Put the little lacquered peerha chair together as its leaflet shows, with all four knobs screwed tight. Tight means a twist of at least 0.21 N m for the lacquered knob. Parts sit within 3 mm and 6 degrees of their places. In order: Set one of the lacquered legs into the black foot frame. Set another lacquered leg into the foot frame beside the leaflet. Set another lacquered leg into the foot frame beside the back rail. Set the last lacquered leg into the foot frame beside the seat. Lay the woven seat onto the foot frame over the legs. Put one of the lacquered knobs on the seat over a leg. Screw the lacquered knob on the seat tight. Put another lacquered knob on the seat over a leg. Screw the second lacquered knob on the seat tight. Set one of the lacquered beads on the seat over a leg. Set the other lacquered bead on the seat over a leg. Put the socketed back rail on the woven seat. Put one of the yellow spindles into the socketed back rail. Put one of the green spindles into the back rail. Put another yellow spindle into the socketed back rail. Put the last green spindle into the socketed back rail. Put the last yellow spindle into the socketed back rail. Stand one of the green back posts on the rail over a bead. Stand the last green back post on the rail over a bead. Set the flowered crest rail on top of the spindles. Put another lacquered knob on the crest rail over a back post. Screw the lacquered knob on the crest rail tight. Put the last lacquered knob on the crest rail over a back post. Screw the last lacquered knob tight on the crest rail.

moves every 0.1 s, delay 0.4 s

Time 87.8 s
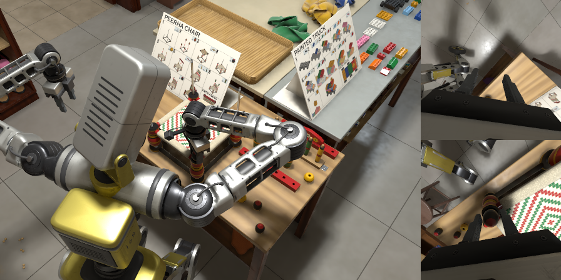C551 R491758439500600500437500578041e555695407 L377741484500600500528500596054e325698436

R500500500501478500500
R500500500500492500500
hold
hold
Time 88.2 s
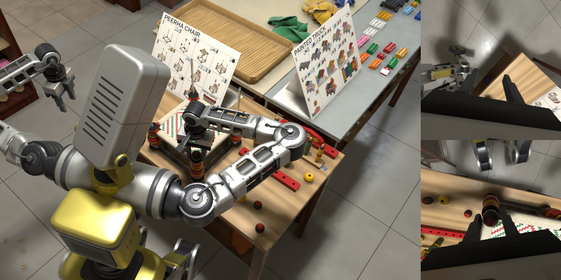C551 R491758439499600500401500514041e556696407 L377741484500600500528500596054e325698436

R500500500500510500460
R500500500500522500500
R500500500500537500500
R500500500500549500500e499495500
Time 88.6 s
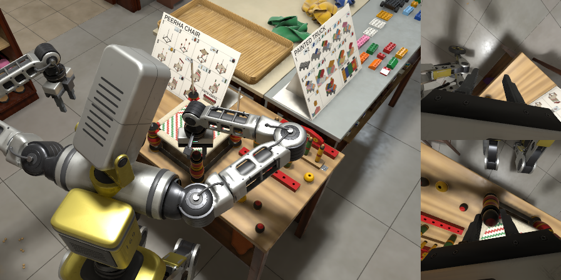C551 R491758439500600500400500501041e556695407 L377741484500600500528500596054e325698436

R500500500500556500500
R500500500499557500500
R500500500499557501500
R500500500500557500500e501497499
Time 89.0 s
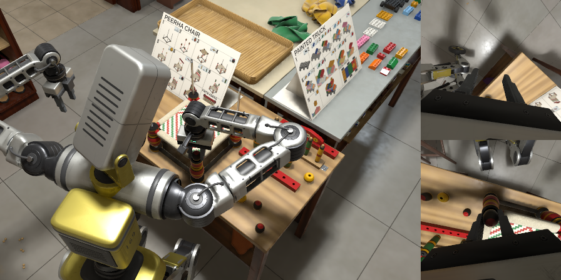C551 R491758439500600500408500540030e556695406 L377741484500600500528500596054e325698436

R500500500500557500500
R500500500499557500500e499495500
R500500500499557500500
R500500500499557500500
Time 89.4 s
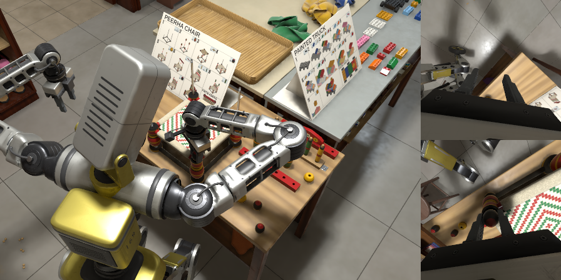C551 R491758439499600500468500595030e555694406 L377741484500600500528500596054e325698436

R500500500499557500500e500497500
R500500500499557500500
R500500500499557501500e499494499
R500500500500557501500
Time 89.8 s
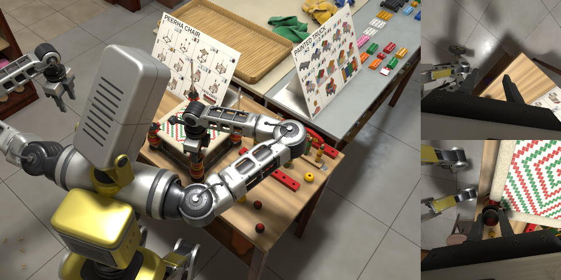C551 R491758439500600500548500587030e555693406 L377741484500600500528500596054e325698436

R500500500500557500500
R500500500499557501500
R500500500499557501500e499495499
R500500500500557500500
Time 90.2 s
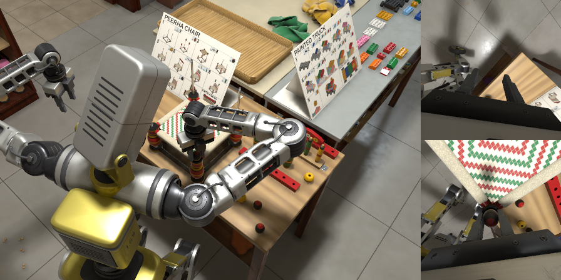C551 R491758439500600500597500523030e555690406 L377741484500600500528500596054e325698436

R500500500500557500500
R500500500500556500500
R500500500500548500500e499495500
R500500500500538500500
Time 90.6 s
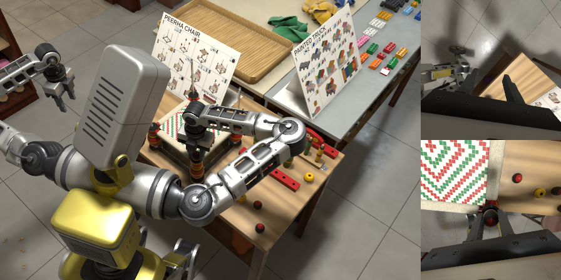C551 R491758439499600500582500443030e554689406 L377741484500600500528500596054e325698436

R500500500500522500500
R500500500500508500500
hold
hold
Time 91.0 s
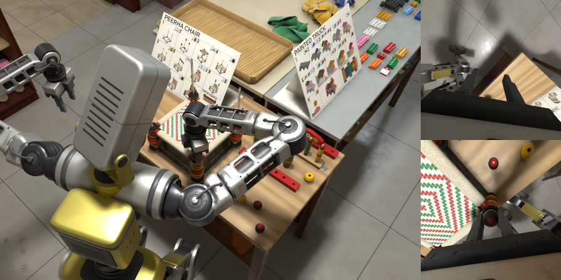C551 R491758439499600500522500402030e554687406 L377740484500600500528500596054e325698436

R500500500500490500510
R500500500500478500500
R500500500500463500500
R500500500500451500500e500502500
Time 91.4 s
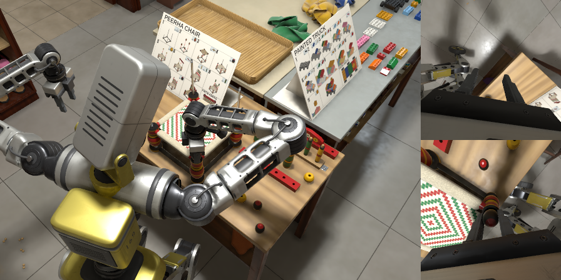C551 R491758439499600500509500400030e554687406 L377741484500600500528500596054e325698436

R500500500500445500500
R500500500500443500500
R500500500501443500500e501503500
R500500500501443500500
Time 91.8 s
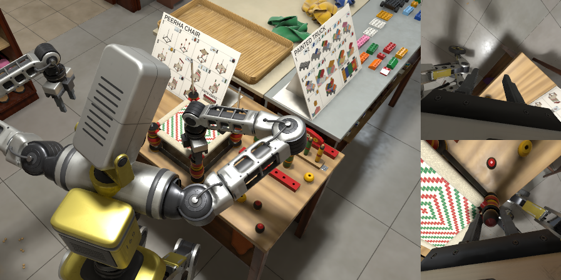C551 R491758439499600500547500412040e554689406 L377741484500600500528500596054e325698436

R500500500500443500500
R500501500500443500500
R500500500501443500500e500502500
R500500500501443499500
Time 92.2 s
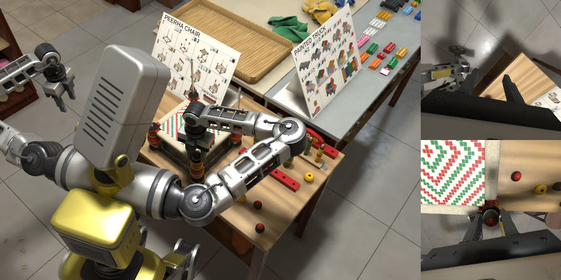C551 R491758439499600500597501475040e555690406 L377741484500600500528500596054e325698436

R500500500500443499500
R500500500500443500500
R500500500500443500500e501502500
R500500500501443500500
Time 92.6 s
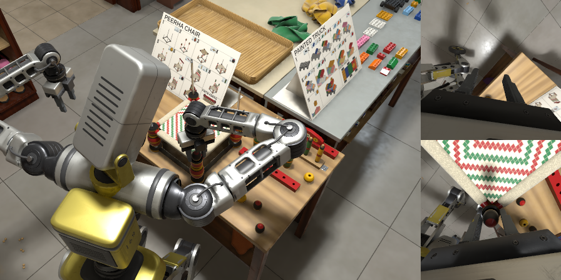C551 R491758439499600500583501555040e555692406 L377741484500600500528500596054e325698436

R499500500501443500500
R500500500500443500500e500502500
R500500500500443500500
R500500500501443500500
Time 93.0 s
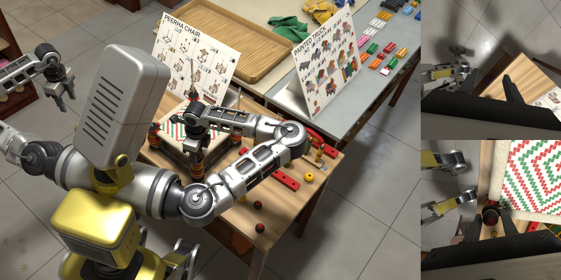C551 R491758439499600500515500599040e555693406 L377741484500600500528500596054e325698436

R500500500501443500500e500501500
R500500500500445500500
R500500500500452500500
R500501499500462500500
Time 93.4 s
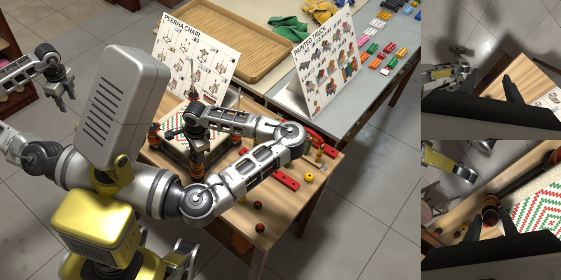C551 R491758439499600500437500578040e556695406 L377741484500600500528500596054e325698436

R500500500501478500500
R500500500501492500500
R500500500
hold
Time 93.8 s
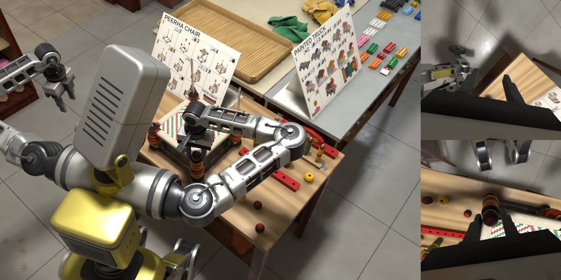C551 R491758439499600500401499514040e556696407 L377741484500600500528500596054e325698436

R500500500500502500460
R500500500500510500500
R500500500499521500500e500496500
R500500500499536500500
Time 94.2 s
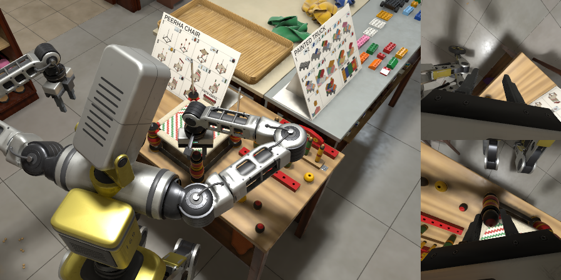C551 R491758439499600500400499501040e556696406 L377741484500600500528500596054e325698436

R500500500500549500500
R500500500500556500500
R500500500499557500500e499494500
R500500500499557500500
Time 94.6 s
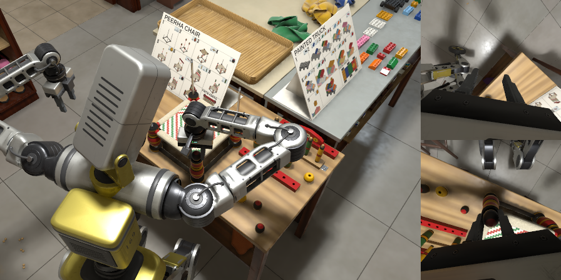C551 R491758439499600500403499522031e556695407 L377741484500600500528500596054e325698436

R500500500500557500500
R500500500499557500500
R500500500499557500500e500497500
R500500500499557500500
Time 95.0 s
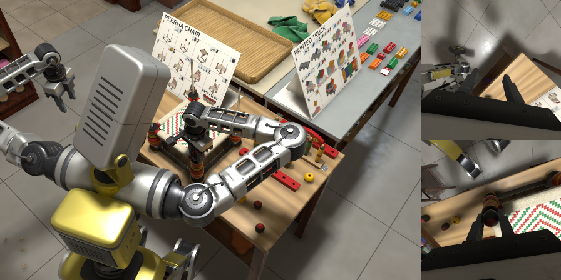C551 R491758439499600500448500586031e555694406 L377741484500600500528500596054e325698436

R500500500499557500500
R500500500499557500500e499494500
R500500500499557500500
R500500500499557500500
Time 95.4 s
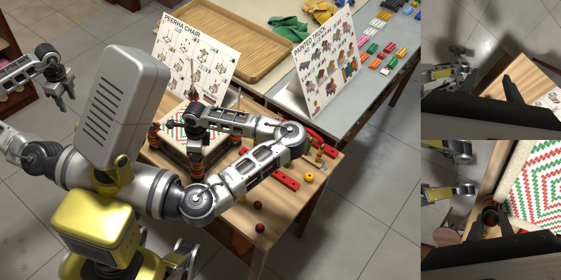C551 R491758439499600500529500596031e555693406 L377741484500600500528500596054e325698436

R500500500500557501500
R500500500500557501500e499495499
R500500500500557501500
R500500500499557501500
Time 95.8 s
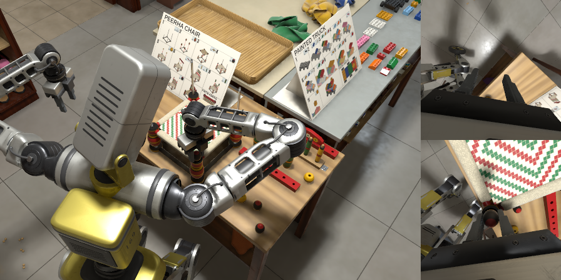C551 R491758439500600500590500543031e555691407 L377741484500600500528500596054e325698436

R500500500499557501500
R500500500500557501500e499495499
R500500500500556500500
R500500500500549500500
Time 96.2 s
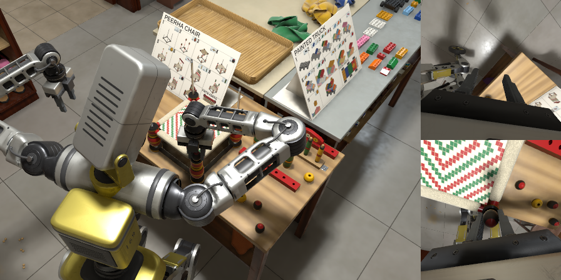C551 R491758439500600500592500462031e554690407 L377741484500600500528500596054e325698436

R499500500500538500500
R499500500500522500500
hold
hold
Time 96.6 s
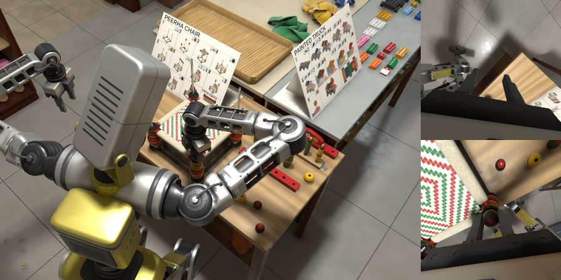C551 R491758439499600500536500407031e554688406 L377741484500600500528500596054e325698436

hold
R499500500500490500510
R499500500500478500509
R500500500500462500500e501500499
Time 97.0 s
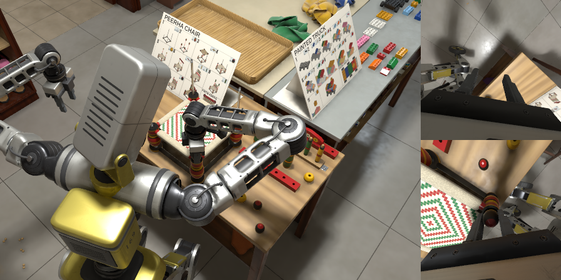C551 R491758439500600500509500400031e554688406 L377741484500600500528500596054e325698436

R500500500500450500500
R500500500500444500500
R500500500500443500500
R500500500501443500500e500502500
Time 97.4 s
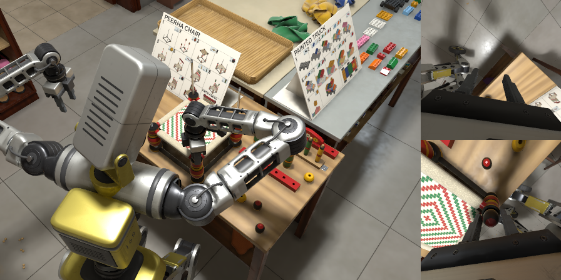C551 R491758439500600500530500405040e554688406 L377741484500600500528500596054e325698436

R500500500501443500500
R500500500500443500500
R501500500500443500500
R500500500500443500500e501502500
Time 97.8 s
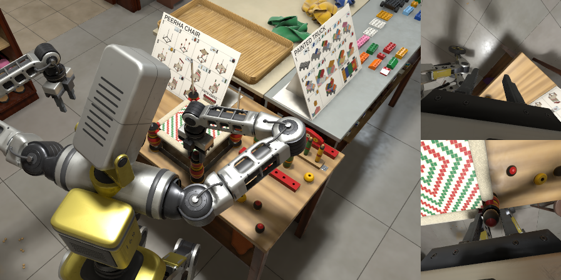C551 R491758439499600500590501456040e555690406 L377741484500600500528500596054e325698436

R500500500501443500500
R500500500501443500500
R500500500500443500500e501502500
R500500500500443499500
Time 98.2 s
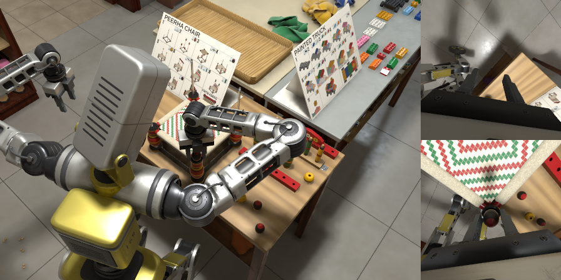C551 R491758439499600500593501537040e555692406 L377741484500600500528500596054e325698436

R500500500501443499500
R500500500501442500500e500502500
R500500500500443500500
R500500500500443500500
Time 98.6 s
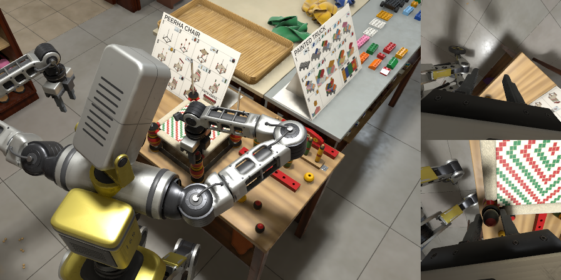C551 R491758439499600500535501594040e555693407 L377741484500600500528500596054e325698436

R500500500500443500500
R500500500501443500500e501500499
R500500500501444500500
R500500500500451500500
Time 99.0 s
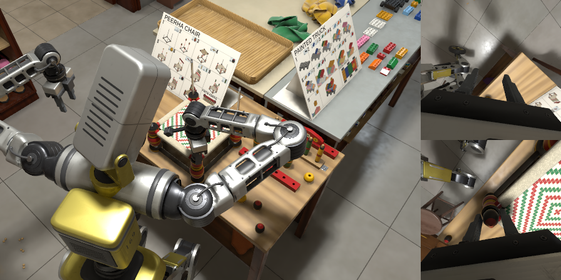C551 R491758439500600500454500589040e555695407 L377741484500600500528500596054e325698436

R500501500500462500500
R500500500500478500500
hold
hold
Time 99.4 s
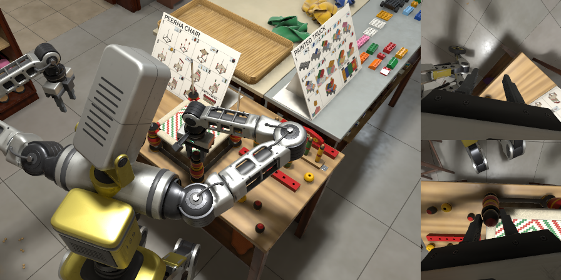C551 R491758439500600500404500526040e556695407 L377741484500600500528500596054e325698436

hold
R500500500500510500460
R500500500500522500500
R500500500500537500500e499495500
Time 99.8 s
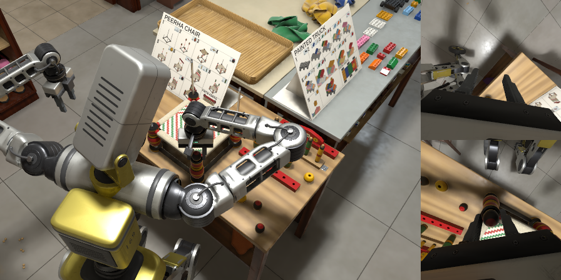C551 R491758439500600500400500500040e556696407 L377741484500600500528500596054e325698436

R500500500500550500500
R500500500500556500500
R500500500500557500500
R500500500500557500500e499496500
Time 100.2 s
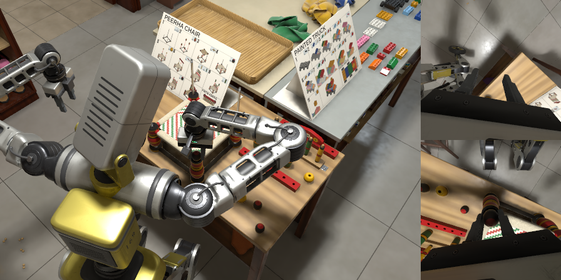C551 R491758439500600500402500521031e556695407 L377741484500600500528500596054e325698436

R500500500499557500500
R500500500499557501500
R500500500499557501500e500496499
R500500500499557500500
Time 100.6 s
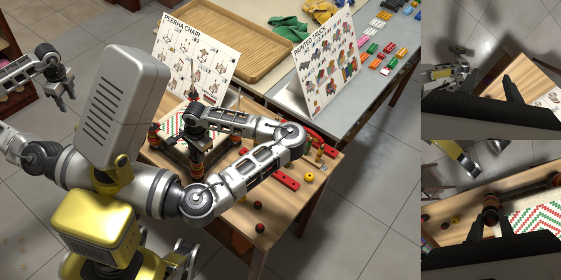C551 R491758439500600500448500585031e555694407 L377741484500600500528500596054e325698436

R500500500499557500500
R500500500499558500500
R500500500499558500500e499494500
R500500500499557500500
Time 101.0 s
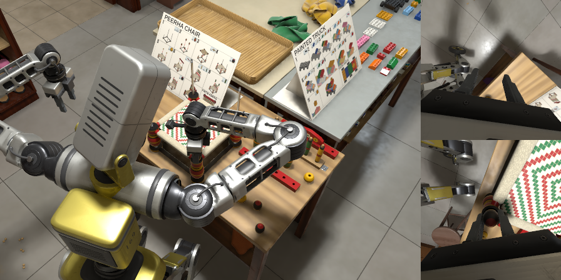C551 R491758439499600500528500596031e555693406 L377741484500600500528500596054e325698436

R500500500499557501500
R500500500500557501500
R500501500500557501500e499496499
R500501500500557501500
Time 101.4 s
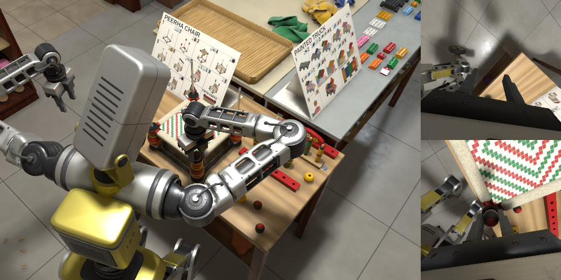C551 R491758439500600500590500543031e555691407 L377741484500600500528500596054e325698436

R500501500499558500500
R500501500499558501500
R500501500500556500500e499495500
R500501500500548500500
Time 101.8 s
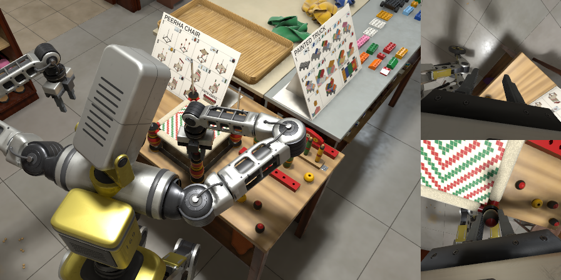C551 R491758439500600500593500462031e554690406 L377741484500600500528500596054e325698436

R500501500500538500500
R500500500500522500500
R500500500500508500500
hold
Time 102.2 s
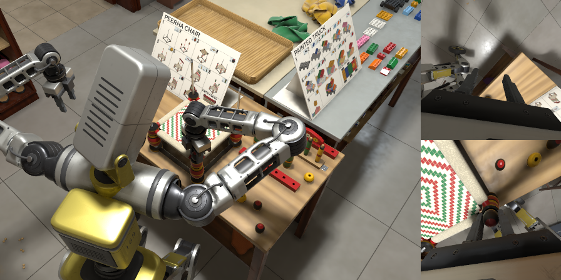C551 R491759439500600500535500406031e554688406 L377741484500600500528500596054e325698436

hold
R500500500500490500510
R500500500500478500509
R500500500500463500500e500501500
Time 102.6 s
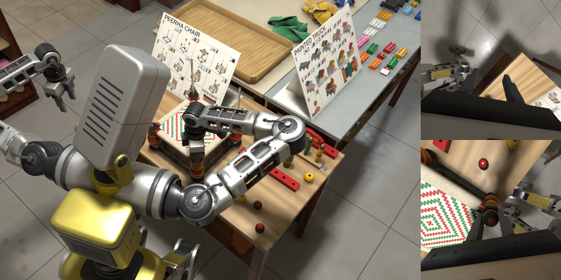C551 R491759439499600500509500400031e554688406 L377741484500600500528500596054e325698436

R500500500500451500500
R500500500500444500500
R500500500501443500500e501503500
R500501500501443500500
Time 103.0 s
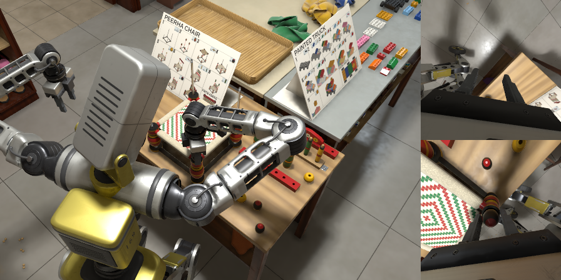C551 R491759439499600500530500405040e554689406 L377741484500600500528500596054e325698436

R500500500500443500500
R500500500500443500500e499503501
R500500500500443500500
R500500500501443500500
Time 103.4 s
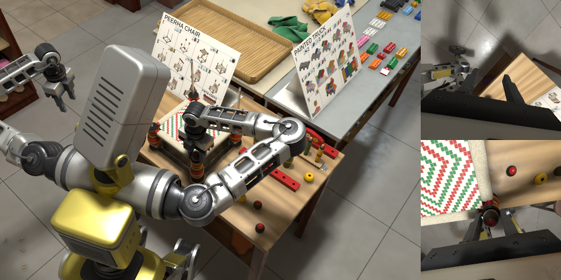C551 R491759439499600500590501456040e555690406 L377740484500600500528500596054e325698436

R500500500501443500500e500503500
R500500500500442500500
R499500500500442499500
R500500500501443500500e499503501
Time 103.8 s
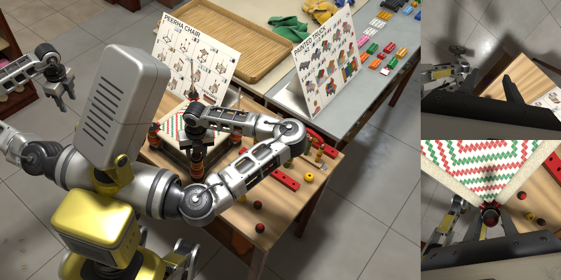C551 R491759439499600500593501537040e555692406 L377741484500600500528500596054e325698436

R500500500501443500500
R500500500500443500500
R500500500500443500500e499501501
R500500500501443500500
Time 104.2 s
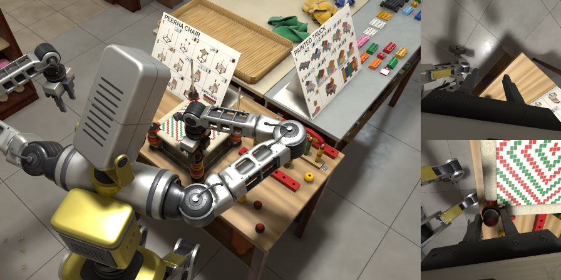C551 R491759439500600500534500594040e555694407 L377741484500600500528500596054e325698436

R500500500501443500500
R500501500500443500500
R500500500500444500500e500500500
R500500500501451500500
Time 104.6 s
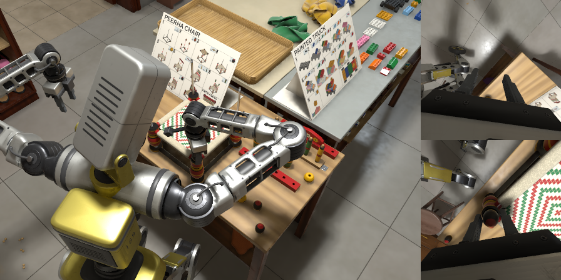C551 R491759439499600500453500589040e555694407 L377741484500600500528500596054e325698436

R500500500501462500500
R500500500500478500500
hold
hold
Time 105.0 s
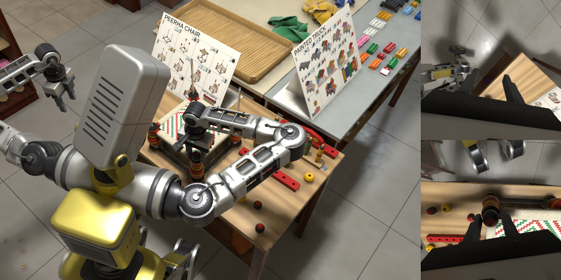C551 R491759439499600500404499527040e556695407 L377741484500600500528500596054e325698436

hold
R500500500500510500460
R500500500500522500500
R500500500500537500500
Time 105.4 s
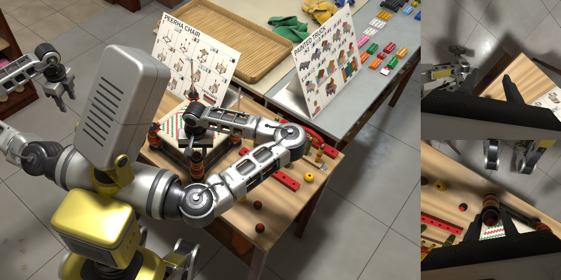C551 R491759439499600500400499499040e556696407 L377741484500600500528500596054e325698436

R500500500500550500500e499496500
R500500500500556500500
R500500500499557500500
R500500500499557500500e500496500
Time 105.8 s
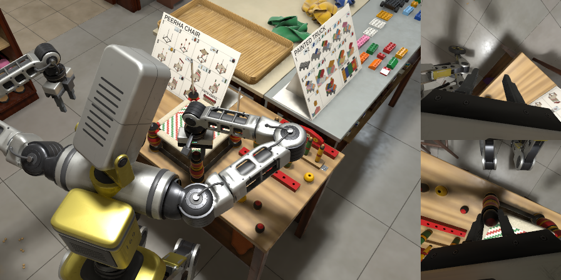C551 R491759439499600500402499521031e556696407 L377741484500600500528500596054e325698436

R500500500500558500500
R500500500500559500500
R500500500500558500500e499496500
R500500500499558500500
